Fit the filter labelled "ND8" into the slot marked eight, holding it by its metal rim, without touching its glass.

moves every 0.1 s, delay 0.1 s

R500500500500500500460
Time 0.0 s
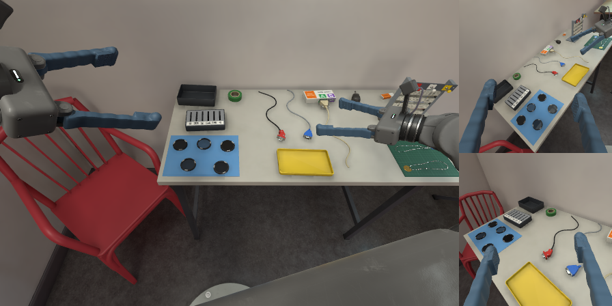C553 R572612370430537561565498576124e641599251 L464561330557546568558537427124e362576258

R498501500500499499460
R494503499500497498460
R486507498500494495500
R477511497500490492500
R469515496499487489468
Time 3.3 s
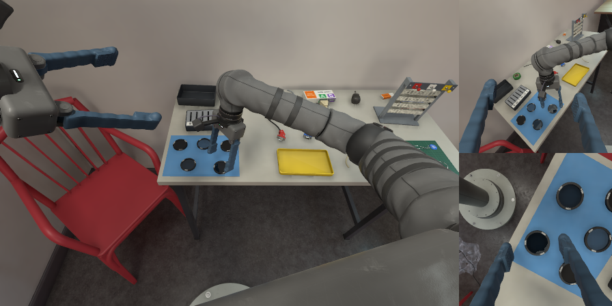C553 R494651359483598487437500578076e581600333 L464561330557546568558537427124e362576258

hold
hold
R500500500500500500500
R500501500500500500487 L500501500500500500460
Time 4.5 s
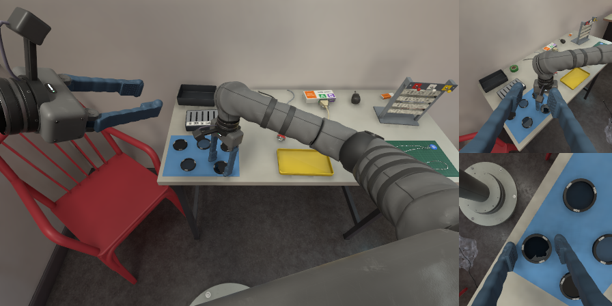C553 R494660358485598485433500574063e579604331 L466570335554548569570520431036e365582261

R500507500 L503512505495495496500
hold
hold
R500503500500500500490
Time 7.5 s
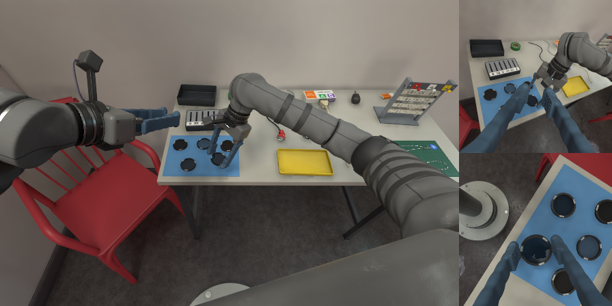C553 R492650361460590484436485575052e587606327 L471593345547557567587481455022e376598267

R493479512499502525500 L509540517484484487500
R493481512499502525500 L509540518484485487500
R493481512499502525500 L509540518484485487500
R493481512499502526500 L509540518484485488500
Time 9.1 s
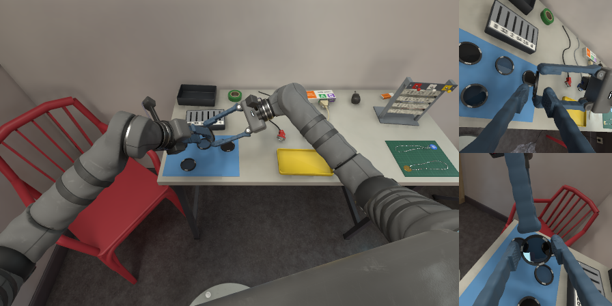C553 R486634371410541485464452580052e590622312 L483629366543567560583444502022e398617273

hold
L501502501
L502503502
L504506504
L505507506500499500500e504500503
L504507506e503499504
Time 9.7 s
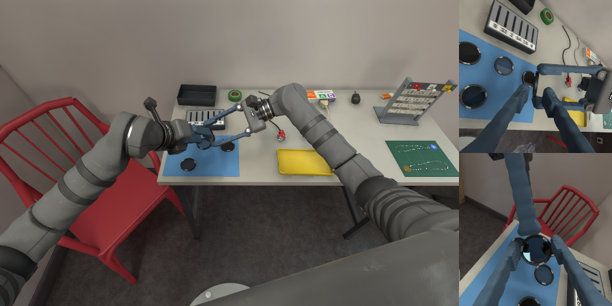C553 R486634371410541485464452580052e590622312 L483631366543567560583444502022e400617273

L503506506
hold
hold
hold
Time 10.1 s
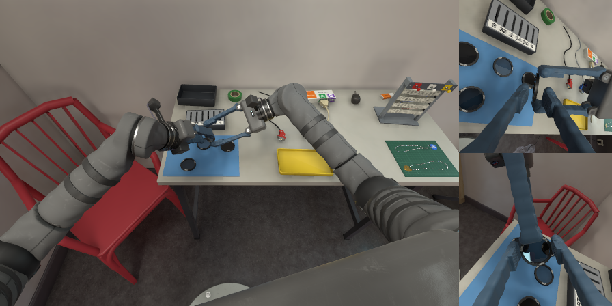C553 R486634371410541485464452580052e590622312 L484632368543567561583444503022e400617274

L500500500499500500478
hold
L500500500
hold
hold
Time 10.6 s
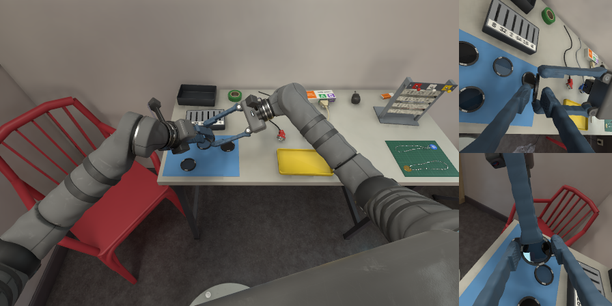C553 R486634371410541485464452580052e590622312 L484632368543567560583444504006e400617274

hold
hold
hold
R500500500500500500518
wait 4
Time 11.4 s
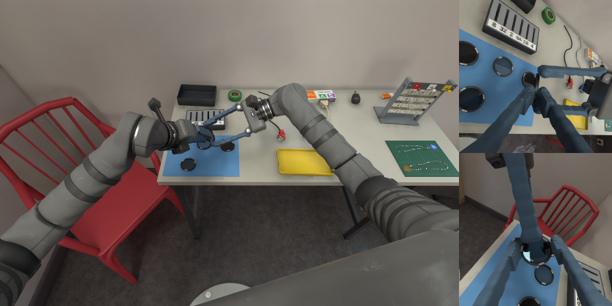C553 R486634371410541485464452580054e590622312 L484632368543567560583444504004e400617274

hold
R501499500
R504498501
R511495501 L500500502
R518492502500502500500 L498501506499500502500
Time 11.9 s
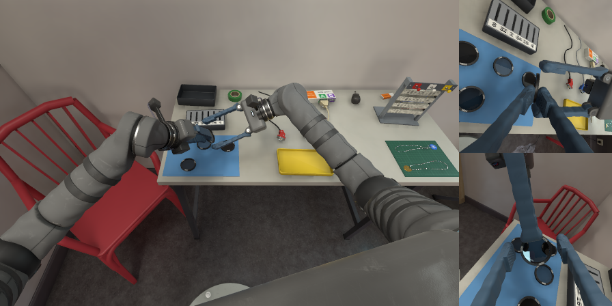C553 R487633371410541485464452580070e591621312 L484632368543567560583444504004e400617274

R526488501498505500500 L495502513498501505500e498485515
R533485499496509500500 L490503523496501509500e495468529
R537483497495514500500 L485505535494501512500e493450542
R540482495493518500500 L480506544492502516500e498436550
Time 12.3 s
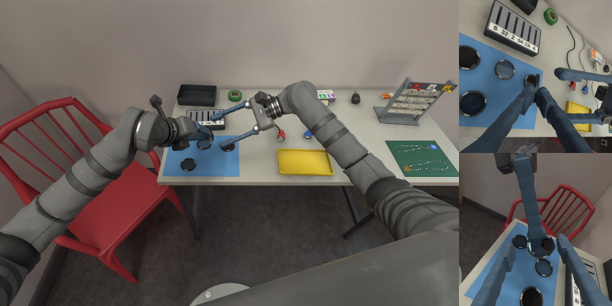C553 R495630371409541489469454583070e600620308 L483633373539571558586449504004e399609281

R541481493492521500500 L476507550491502518500e509436551
R542481492492522500500 L474507553490502520500e521440549
R542481492492522500500 L474507554490501520500e531441547
R542481492492522500500 L474506554490501520500
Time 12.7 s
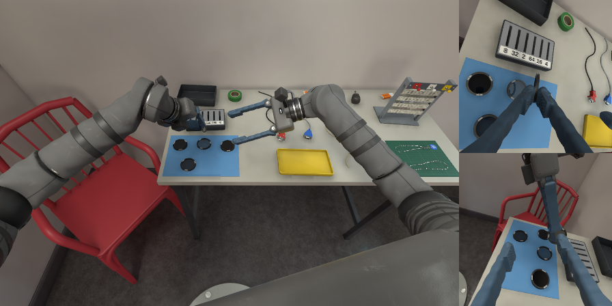C553 R506625370409541504486460590070e611618300 L477636386528582551593464506004e401595293

R542480492491522500500e543480462 L474506553491501520500
R542480492491523500500 L475507550491501519500
R540481492492522501500 L479509544493501517500
R538482492492520500500 L483511536494501514500
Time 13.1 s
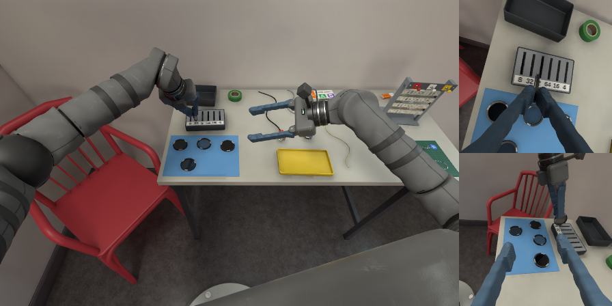C553 R520619367413543523509468594070e625612288 L469638402511591540599485507004e416579306

R532485493494517500500 L487511526496501511500
R524488495495513500500 L491510517
R515492497497509500500 L495507510499500505500
R508496498 L498505505
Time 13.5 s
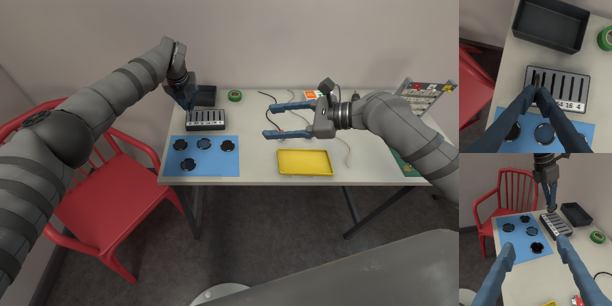C553 R531613365419546537529476593070e636603278 L464642413500594534600498506004e436573312

hold
hold
hold
hold
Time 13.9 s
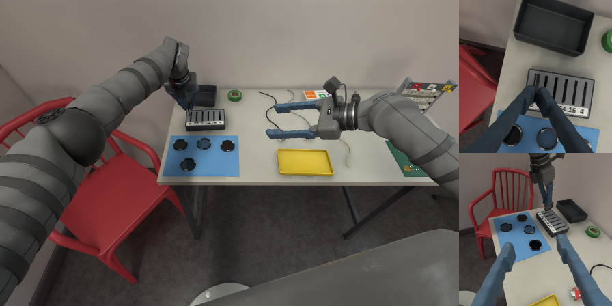C553 R533613365420546539532477592070e636602277 L463642413498594534600500507004e438573312

L500503500
L500505500
L500507500
L501509500
L501509500
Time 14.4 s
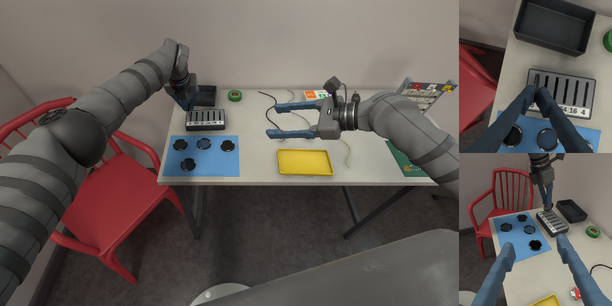C553 R532613365420546539532477592070e637602277 L463644413498594534600500507004e439574312

L501510500
L500510500
L500512500
L500513500
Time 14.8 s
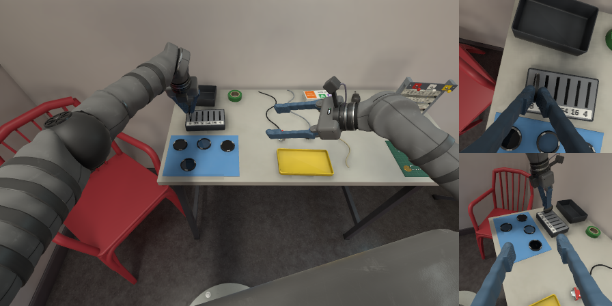C553 R532613365420546539532477592070e637602277 L463647413498594534600500507004e440575312

L500514500
L500513500
L500511500
hold
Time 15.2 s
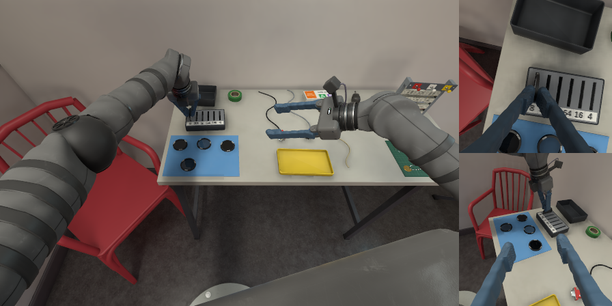C553 R532613365420546539532477592070e637602277 L463651413498594534600500507004e442577312

hold
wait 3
L500501500500500499520
hold
hold
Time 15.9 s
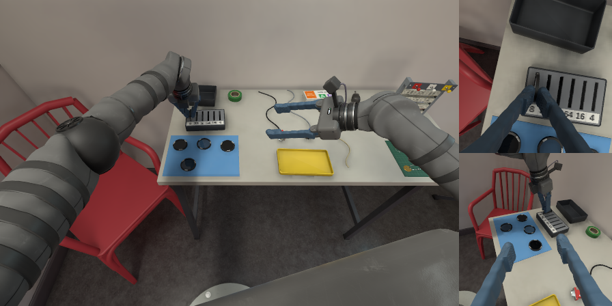C553 R532613365420546539532477592070e636602277 L463652413498594534600500507004e443577312

L500501500500500500500
hold
hold
L500499500
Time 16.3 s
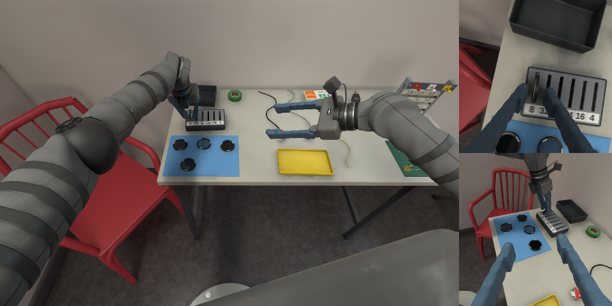C553 R532613365420546539532477592070e637602277 L463652413499594534600499507026e443577312

L500497499
L500494498
L499487497
L500479495
